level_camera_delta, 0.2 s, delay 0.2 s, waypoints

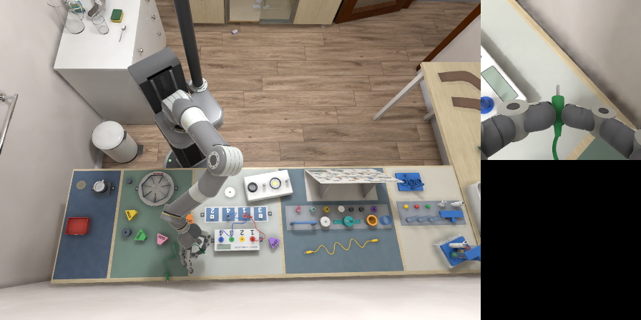R -144 1338 -4, 40 73 -55, -69 -16 -71, 5, tips 0 -17 159, 30 95 176, 0 11 161, -30 97 176. Base. Camera 2279, 3 94 33, 100 -3 0

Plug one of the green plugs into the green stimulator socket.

R540510500526495526495t500518488i500500500m500473480r500497500 B500500501
